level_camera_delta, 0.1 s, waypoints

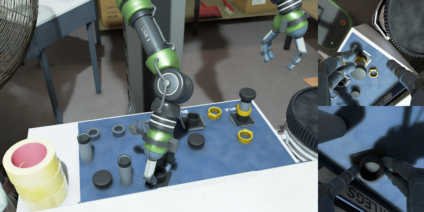R 2 632 517, 0 100 0, 48 0 88, 34, tips 0 -27 145, 12 24 147, -12 24 147. L 352 465 793, 0 100 0, 69 0 -72, 52, tips 0 35 146, 12 -34 147, -12 -34 147. Base. Camera 663, 0 63 78, 100 0 0

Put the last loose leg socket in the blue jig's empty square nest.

R500495500500501500484t500510497i500492498m500492498 L500500500500501500501t500500500i500500500m500500500 B500500500
